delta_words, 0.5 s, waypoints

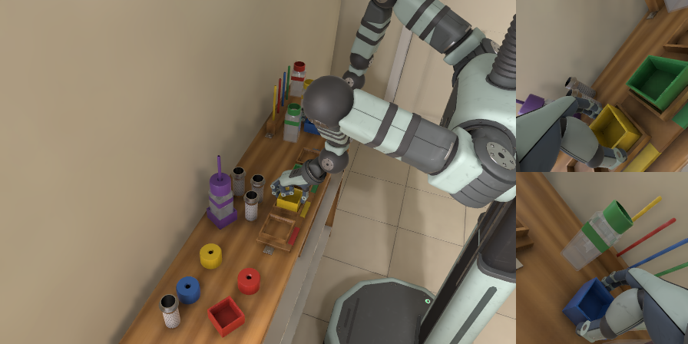R 210 845 1163, -1 100 -1, -93 -1 36, 57, tips 13 4 105, 20 74 105, 5 74 105, -8 34 56. L 107 830 799, 0 100 -2, 92 -1 -38, 57, tips 13 -6 104, 20 -75 105, 5 -75 105, -8 -36 47. Base. Camera 875, 1 68 73, 100 -2 0

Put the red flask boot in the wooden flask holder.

R right 1 away 1 close 18t500513499i500494500m500494499r500500497 L left 18 up 27 near 57 cw 1 open 18t500510500i500492500m500493500r500501505 B500500500
